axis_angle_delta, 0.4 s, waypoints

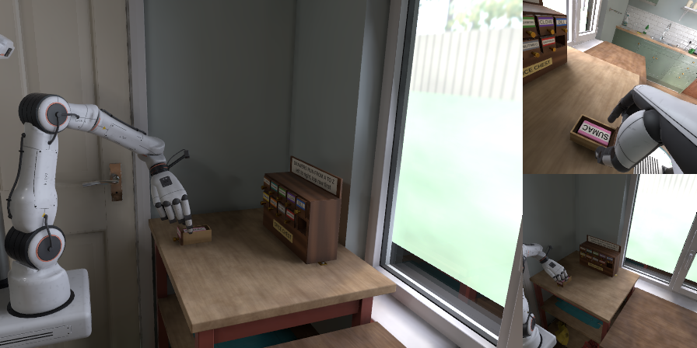R 509 131 65, 29 0 -96, -2 -100 0, 37, tips 21 26 177, 21 107 178, 9 61 100, -14 58 88, -31 55 79. Base. Camera 192 -1229 600, 39 89 -25, 92 -39 3

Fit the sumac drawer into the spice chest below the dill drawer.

position: -0.7 0.0 -0.9; rotation: -0.01 -1.00 0.01 8.1; gripper: 3.8; thumb: 0.0 -0.1 0.0; index: 0.0 0.0 0.0; middle: 0.0 0.1 0.4; ring: 0.0 0.0 0.5; little: 0.1 0.0 0.5
base: 0.0 0.0 0.0
